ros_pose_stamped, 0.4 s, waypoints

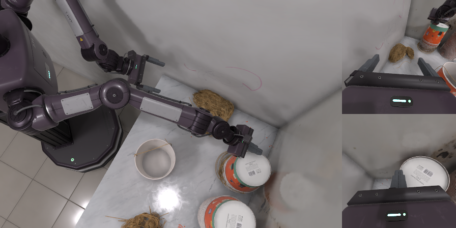R 804 -545 235, 66 -53 -53, -65 -76 -5, 0. L 540 -147 244, 82 -40 -41, -43 -90 3, 110. Camera 439 -617 1262, 9 29 -95, 95 -30 0
right_pose: {position: {x: 0.8038, y: -0.5446, z: 0.2352}, orientation: {x: 0.815, y: -0.313, z: 0.464, w: 0.148}}
right_gripper: {position: 0.0000}
left_pose: {position: {x: 0.5397, y: -0.1465, z: 0.2438}, orientation: {x: 0.821, y: -0.179, z: 0.527, w: 0.132}}
left_gripper: {position: 0.1100}

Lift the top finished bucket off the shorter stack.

right_pose: {position: {x: 0.8013, y: -0.5433, z: 0.2386}, orientation: {x: 0.823, y: -0.291, z: 0.468, w: 0.135}}
left_pose: {position: {x: 0.5397, y: -0.1464, z: 0.2439}, orientation: {x: 0.821, y: -0.178, z: 0.527, w: 0.132}}
